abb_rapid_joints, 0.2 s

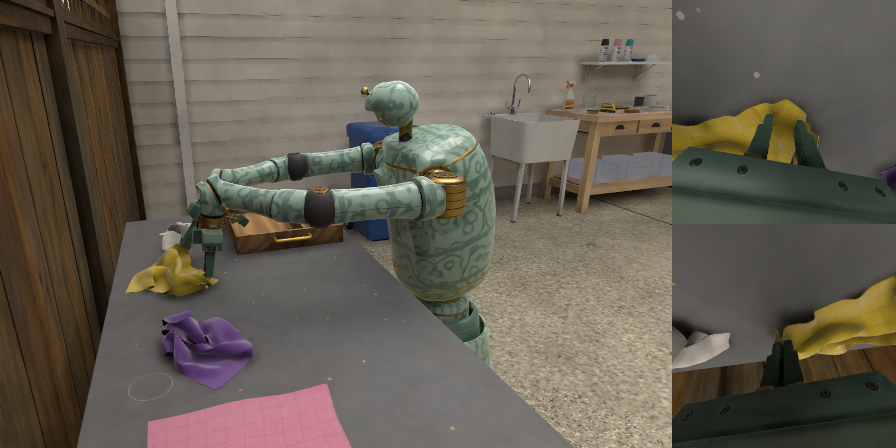R joints 102 9 -84 54 84 -67 47, 788 -41 55, 58 21 -79, -34 94 0, 2. L joints 106 10 -86 48 113 -104 78, 715 117 36, 14 2 -99, -13 99 0, 28. Torso joints 165. Base. Camera 603 1295 563, -18 -93 -33, -98 19 0
T_ROB_R: MoveAbsJ [102.4,9.4,-83.7,53.7,83.6,-67.0,47.3], vmax, fine, tool0;
T_ROB_R: g_MoveTo 2.4;
T_ROB_L: MoveAbsJ [106.1,9.8,-86.0,47.7,113.2,-104.3,78.2], vmax, fine, tool0;
T_ROB_L: g_MoveTo 28.5;
Set_torso [164.6];
Set_base [0.0,0.0,0.0];

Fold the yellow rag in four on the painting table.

T_ROB_R: MoveAbsJ [102.4,9.4,-83.7,53.7,83.6,-67.0,47.2], vmax, fine, tool0;
T_ROB_R: g_MoveTo 3.1;
T_ROB_L: MoveAbsJ [106.7,10.9,-85.7,49.1,114.1,-105.2,78.9], vmax, fine, tool0;
T_ROB_L: g_MoveTo 34.5;
Set_base [0.0,-0.2,0.0];
